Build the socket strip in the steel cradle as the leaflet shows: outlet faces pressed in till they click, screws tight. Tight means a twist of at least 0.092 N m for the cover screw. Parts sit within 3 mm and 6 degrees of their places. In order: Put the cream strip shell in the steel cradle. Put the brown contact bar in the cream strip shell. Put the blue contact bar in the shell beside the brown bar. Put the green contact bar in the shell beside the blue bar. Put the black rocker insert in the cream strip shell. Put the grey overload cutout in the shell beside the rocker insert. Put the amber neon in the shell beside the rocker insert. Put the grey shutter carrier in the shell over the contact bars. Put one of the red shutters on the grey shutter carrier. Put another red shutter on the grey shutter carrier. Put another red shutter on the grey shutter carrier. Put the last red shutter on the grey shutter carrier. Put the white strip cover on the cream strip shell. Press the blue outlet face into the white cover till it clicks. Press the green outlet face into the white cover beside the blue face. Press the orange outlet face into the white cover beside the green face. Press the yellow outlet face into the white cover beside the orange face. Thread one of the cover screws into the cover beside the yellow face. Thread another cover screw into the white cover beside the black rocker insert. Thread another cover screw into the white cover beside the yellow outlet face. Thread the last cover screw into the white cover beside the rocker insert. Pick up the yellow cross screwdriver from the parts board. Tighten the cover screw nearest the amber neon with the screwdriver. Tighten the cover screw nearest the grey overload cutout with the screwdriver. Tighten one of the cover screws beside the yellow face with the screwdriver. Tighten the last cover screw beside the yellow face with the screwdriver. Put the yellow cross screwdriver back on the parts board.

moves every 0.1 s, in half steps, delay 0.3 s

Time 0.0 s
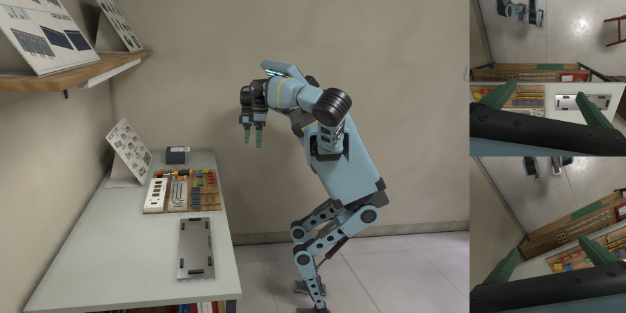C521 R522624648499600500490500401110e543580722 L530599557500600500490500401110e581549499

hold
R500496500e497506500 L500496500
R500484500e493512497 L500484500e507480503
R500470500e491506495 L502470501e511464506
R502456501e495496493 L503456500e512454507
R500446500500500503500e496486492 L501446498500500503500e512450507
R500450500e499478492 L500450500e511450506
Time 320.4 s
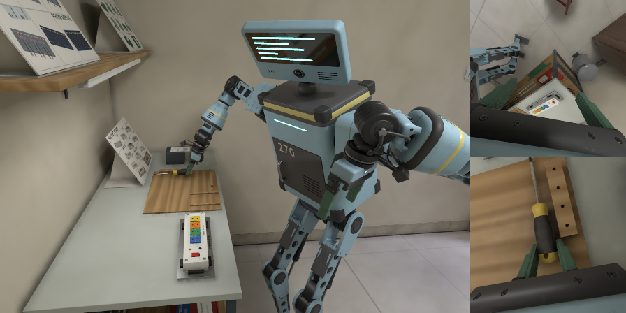C521 R442669643459591493488502599032e507556662 L563589411483597519426500433110e644563405

R532462431465528482500
R530470431465530480500
R527466434464530478500
R523460436465528477500
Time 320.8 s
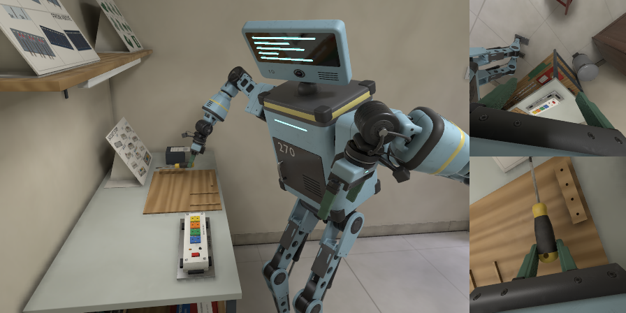C521 R448657632467592481506522597032e511546661 L563589411483597519426500433110e644563405

R519456441466528475500
R514454444467528474500
R509454451469528472500
R501452457471528472500
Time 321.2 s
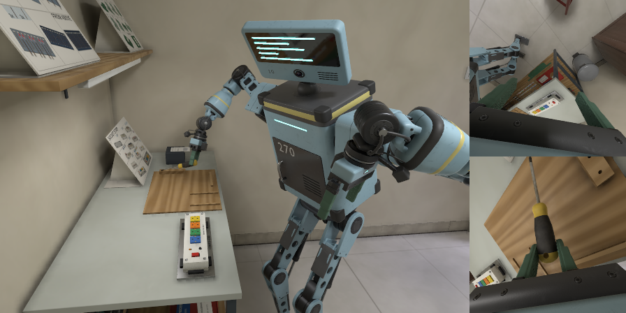C521 R453648618477590463533543584032e517546663 L563589411483597519426500433110e644563405

R497450462473528470500
R494452467472528467500
R490454471474526466500
R486456476474524466500
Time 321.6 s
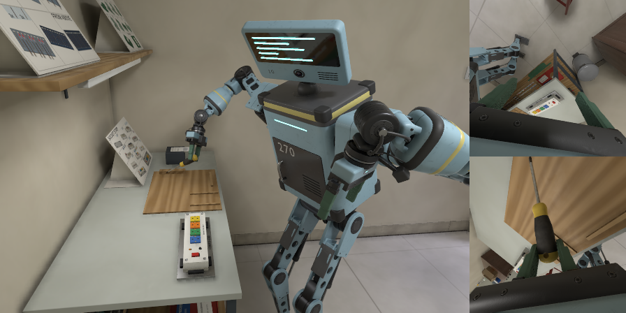C521 R453637608487584448560549563032e518546664 L563589411483597519426500433110e644563405

R481458479475524464500
R477462484476524463500
R476468488476522463500e476528498
R472472493477520461500
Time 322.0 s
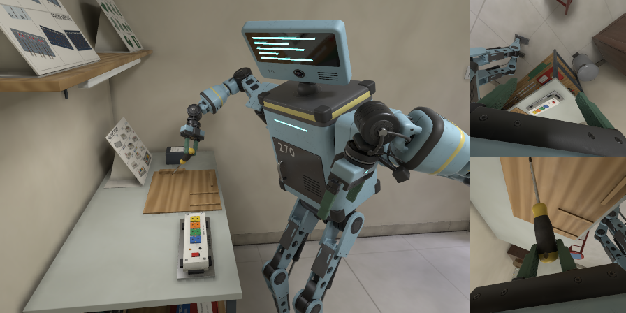C521 R450627603497574433583539540032e516549663 L563589411483597519426500433110e644563405

R470478496480518461508
R472494500482516465500
R476512501485514470500
R484528500491508480500
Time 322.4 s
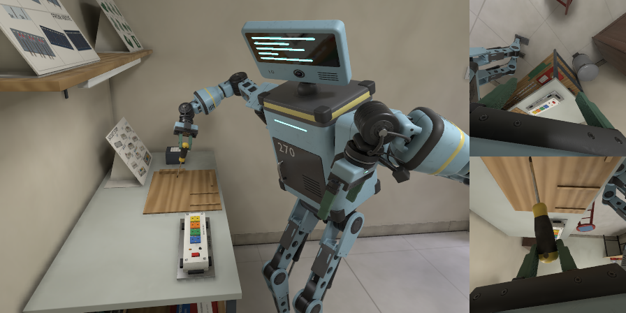C521 R444621601506561421596517521033e509555662 L563589411483597519426500433110e644563405

R490540500494504488500
R496540499
R500534500
R500520503
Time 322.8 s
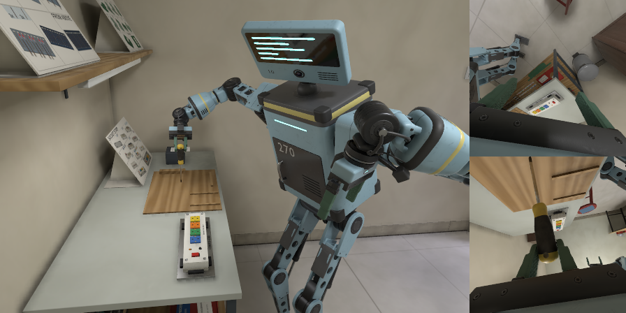C521 R440627601510553416599502513033e502562660 L563589411483597519426500433110e644563405

R500508500503500500500
R500510500514500501500
R500514503527500504500
R499516507535500505500
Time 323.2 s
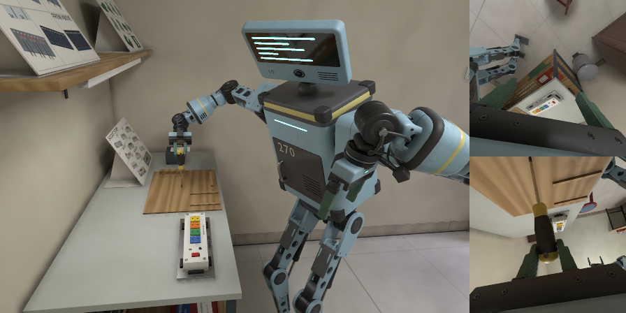C521 R440631601510553416599501513033e501564660 L563589411483597519426500433110e644563405

R500516510537500504500
R500516510536500506500
R498516509535500505500
R498516509535502505500e498494499
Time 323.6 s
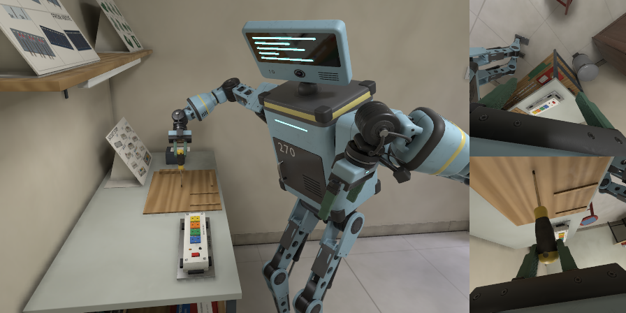C521 R440632602509570429599501513033e502560660 L563589410483597519426500433110e644563405

R500516510535502505500
R500514510535500505500
R500514510536500503500
R498514509535500505500
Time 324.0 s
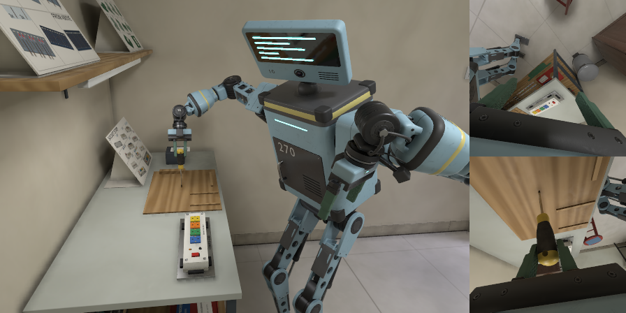C521 R440633603506585448599501513033e503557660 L563589411483597519426500433110e644563405

R498514509535500505500
R500514510535500505500
R501512508535500505500
R499512507535500505500
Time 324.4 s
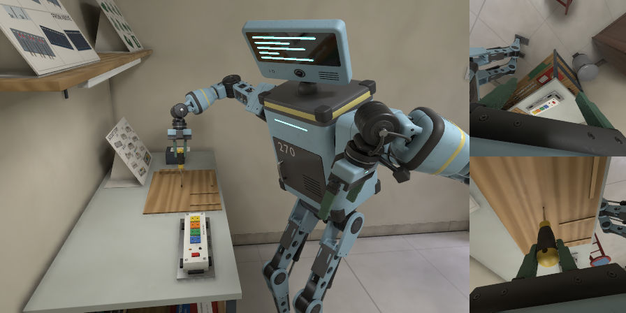C521 R440634605503596471599501513033e501557659 L563589411483597519426500433110e644563405

R497510507533502504490
R498508506522502502500
R500506503507500501500
hold
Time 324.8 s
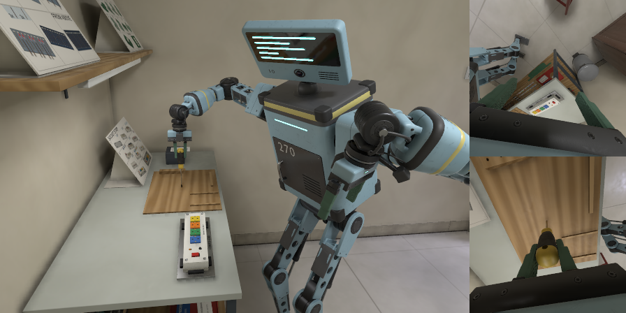C521 R439635606499600496599501513032e497561657 L563589411483597519426500433110e644563405

hold
hold
R500486503
R500464503
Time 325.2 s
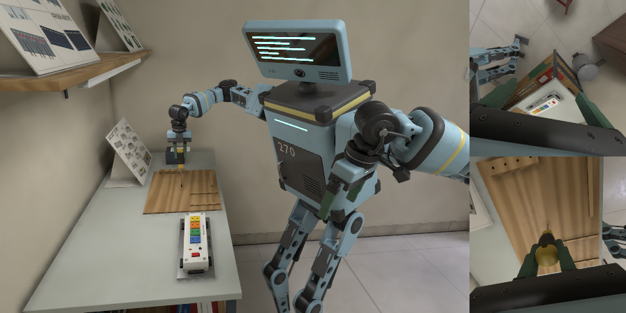C521 R440635606499600498599501513031e497561657 L563589411483597519426500433110e644563405

R500434500e509492505
R502418494500494500500e507494503
R506432467500464500500e490520497
R511460435500430500500
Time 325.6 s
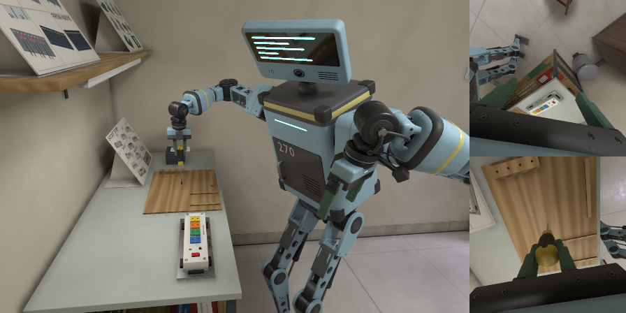C521 R440628607499600499599501513031e498560658 L563589411483597519426500433110e644563405

R512482415502408501500
R517500409503400500500
R517500406500400500500
R517502406498400499500
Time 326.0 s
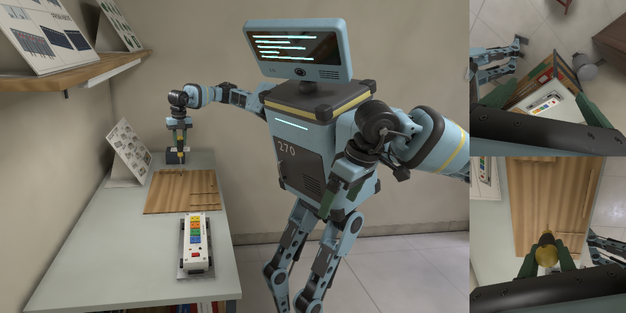C521 R442617594499600499583501556031e492570654 L563589411483597519426500433110e644562405

R517504406500398500500e445538435
R518504404500398500500e448508437
R517500406500400500500e450496437
R517500406500400500500e455488435
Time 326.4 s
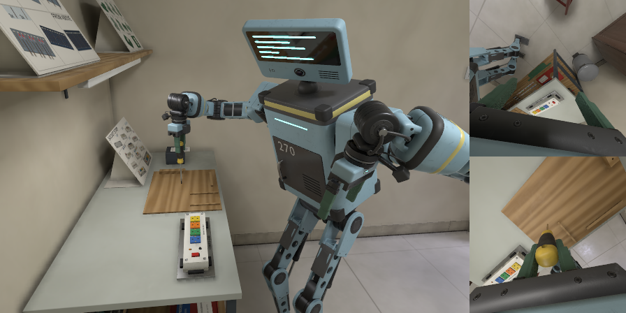C521 R446617573499600499519501598031e479585640 L563589411484597519426500433110e644563405

R518504407498398499500e458488431
R518502404498398499500e461484427
R518502404500398500500e463486422
R517500406500398500500e469482421
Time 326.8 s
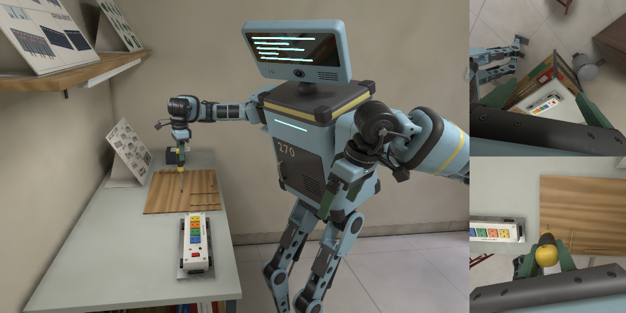C521 R450617552499600499444500583031e468584625 L563589411483597519426500433110e644563405

R517502406498398499500e474488417
R517502406497400500500e479492414
R518504407499400502500e484482415
R517500406499398502500e488480413
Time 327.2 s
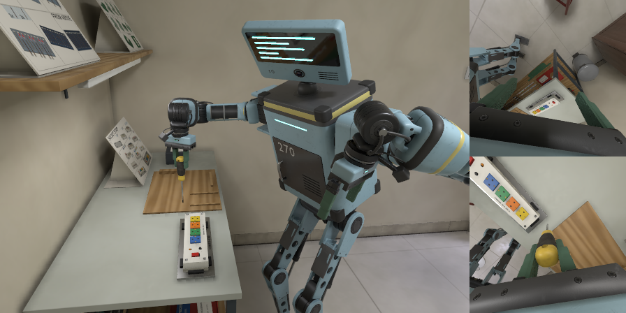C521 R454618531500600499402500518031e461580607 L563589411483597519426500433110e644563405

R517500406500398500500e494490408
R518502404500398500500e500496408
R518500404500398500500
R518502407500398500500
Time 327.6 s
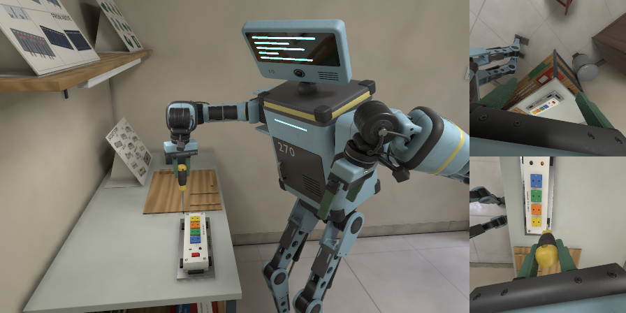C521 R458618510499600499417499444031e458578587 L563589411484597519426500433110e644563405

R517498406497398500500
R517502406497398500500
R517502406499398502500
R518502407499398502500
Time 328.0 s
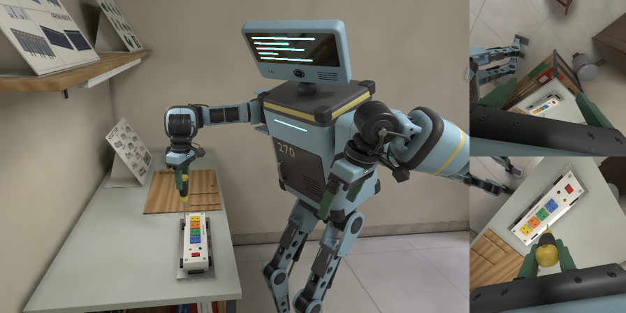C521 R462618489500600499481499402031e461576566 L563589411483597519426500433110e644563405

R517500411499402502500
R516502420500412500500
R512500438500434500500
R507500459499456502500
